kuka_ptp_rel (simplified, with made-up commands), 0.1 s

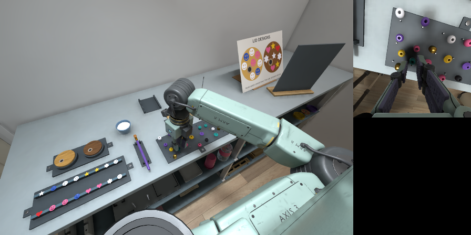R joints 101 94 -78 132 -79 96 17, 515 -198 43, 0 0 -100, 26 -96 0, 19. Torso joints 617. Base. Head -28 45. Camera 228 -38 523, 63 -33 -71, -46 -89 0

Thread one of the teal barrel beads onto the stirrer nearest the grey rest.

PTP_REL {A1 -0.05, A2 -0.15, A3 -0.44, A4 0.05, A5 -0.43, A6 -0.18, A7 0.28}
